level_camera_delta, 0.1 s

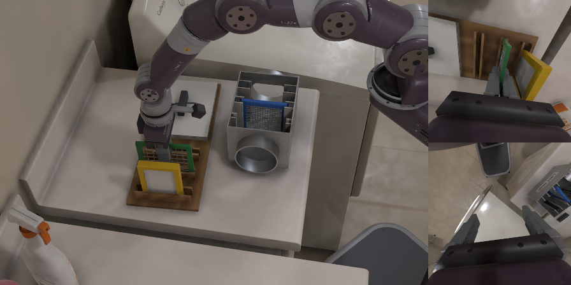R 320 849 1120, 0 100 0, -79 0 -61, 94. L -165 1076 874, 1 100 0, -13 1 -99, 9. Base. Camera 1174, -4 77 64, 100 5 0

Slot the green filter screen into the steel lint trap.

R500500500500500500500 L500497501500500500491 B500500500
